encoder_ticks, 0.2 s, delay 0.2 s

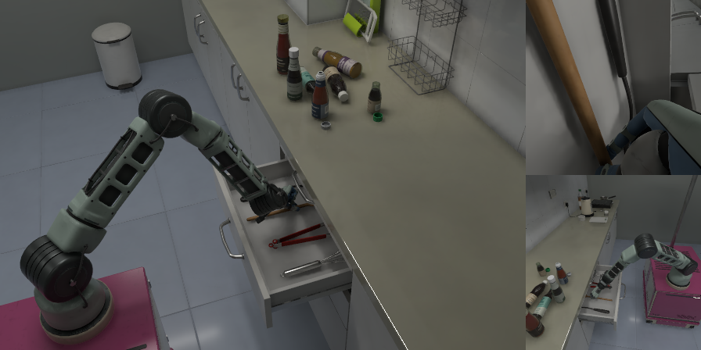R joints 60 52 -23 105 -50 -43 -15, 480 -776 579, -9 -64 -76, 99 -12 -2, 1, tips 11 29 105, 14 48 106, 6 37 56, -8 35 50, -18 34 45. Camera -691 -365 1810, 73 -19 -66, -30 -95 -6
2729,2645,1782,3245,1476,1555,1876,1,11,29,105,14,48,106,6,37,56,-8,35,50,-18,34,45

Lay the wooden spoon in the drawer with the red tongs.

2736,2655,1785,3241,1477,1534,1867,0,12,35,103,14,42,104,6,37,56,-8,35,50,-18,34,45
